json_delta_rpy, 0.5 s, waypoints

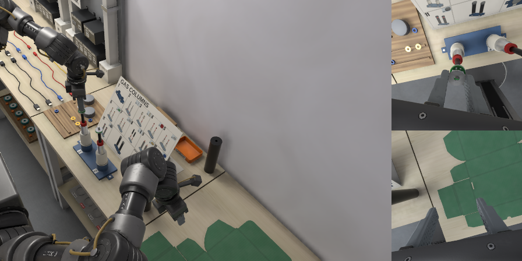R 485 -370 331, 26 0 -97, 0 -100 0, 64. L 460 246 272, 0 0 -100, -35 -94 0, 27. Camera 117 -787 1255, 48 51 -72, 80 -58 13

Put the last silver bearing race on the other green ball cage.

{"right": {"position": {"x": -0.7, "y": -0.5, "z": -0.1}}, "left": {"position": {"x": -0.7, "y": -0.9, "z": -16.8}, "rotation": {"roll": 0.0, "pitch": -0.1, "yaw": 0.0}, "grip": 0.00}}
